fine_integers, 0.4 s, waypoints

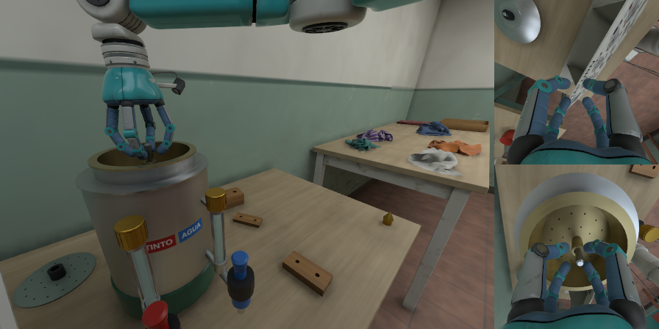R 519 -55 302, -5 -1 -100, -94 34 4, 33, tips 0 -23 123, 23 0 123, 0 23 123, -23 0 123. L 354 351 332, 0 -1 -100, -10 -99 1, 30, tips 0 22 123, 22 0 123, 0 -22 123, -22 0 123. Base. Camera 157 -47 393, 80 -48 -35, -51 -86 0
51928,-5486,30238,17719,-25365,-276,3270,0,-2319,12311,2294,0,12297,0,2291,12305,-2289,0,12288,35417,35083,33223,31302,-1584,-59,3003,0,2174,12321,2164,0,12315,0,-2169,12268,-2175,0,12271,0,0,0

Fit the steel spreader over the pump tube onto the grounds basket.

51065,-6947,35054,17925,-25215,-280,3263,0,-2373,12331,2259,0,12302,0,2279,12309,-2301,0,12284,35390,35076,33236,31302,-1583,-57,3039,0,2222,12273,2169,0,12311,0,-2174,12264,-2170,0,12276,4,-2,5
